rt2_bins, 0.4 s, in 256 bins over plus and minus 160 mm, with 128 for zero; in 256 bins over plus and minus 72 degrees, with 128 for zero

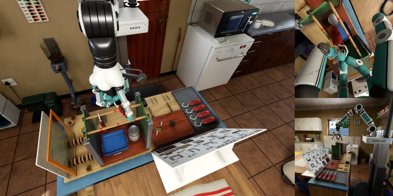R 618 -88 377, 6 -4 -100, 9 -100 5, 1, tips 0 -8 133, 90 -29 145, 6 7 133, -6 6 133, -89 -29 145. Base. Camera 940 -98 757, -60 25 -76, 35 94 4

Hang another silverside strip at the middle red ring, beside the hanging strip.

0 126 128 82 128 128 128 255 128 128 128 128 128 128 128 128 128 128 128 128 128 128 128 128 128 128
